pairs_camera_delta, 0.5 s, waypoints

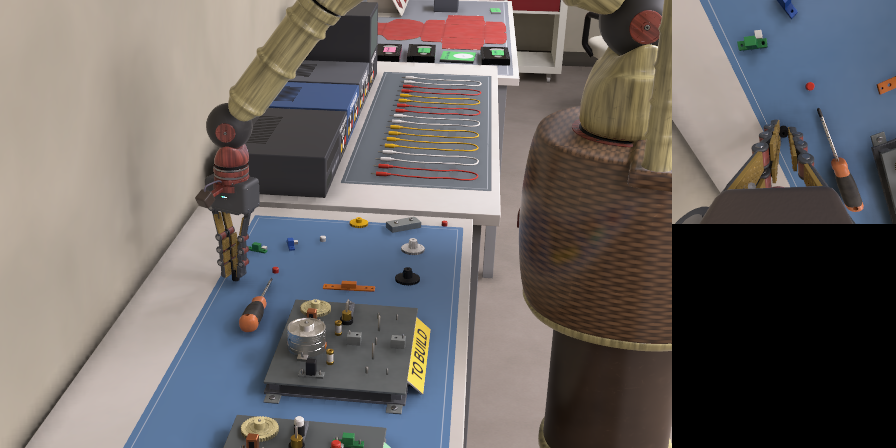R -191 79 1826, 0 91 41, 88 20 -44, 13. Base. Camera 847, 0 -91 -41

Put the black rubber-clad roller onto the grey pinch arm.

position x=+56 y=-56 z=-75 rotation rx=+0.0 ry=-0.4 rz=-0.4 grip=-5 | base forward=+0 left=+0 turn_left=+0.0
